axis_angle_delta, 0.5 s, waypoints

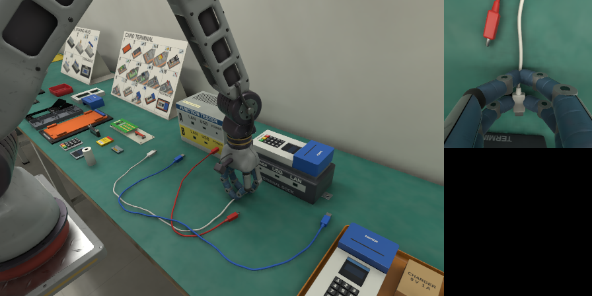R 716 -165 19, -3 0 -100, -12 99 0, 0, tips 18 -2 147, 18 7 147, -18 14 146, -18 -12 146. Base. Camera 301 -528 525, 59 59 -55, 68 -73 -6

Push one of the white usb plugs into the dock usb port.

position: 2.1 -4.4 3.0; rotation: 0.03 -0.24 -0.97 4.7; thumb: 0.0 2.9 -2.1; index: 0.0 -4.2 -3.0; middle: 0.0 -3.8 -2.4; ring: 0.0 3.8 -2.5
base: 0.0 0.0 0.0
